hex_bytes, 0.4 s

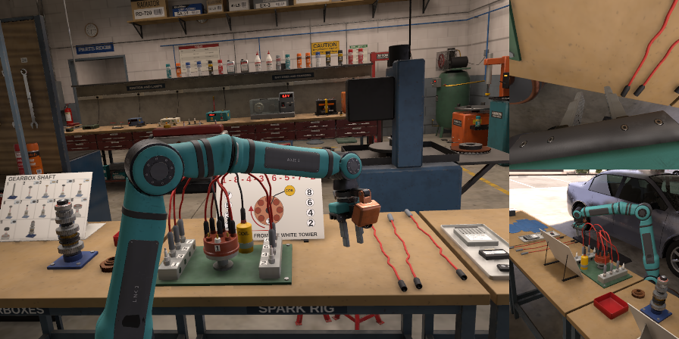R 259 481 1068, 7 98 -17, 92 0 38, 38. Base. Camera 598, -2 22 97, 100 7 0

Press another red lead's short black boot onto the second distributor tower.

63E9F49288CF4F8A09A7E800800800
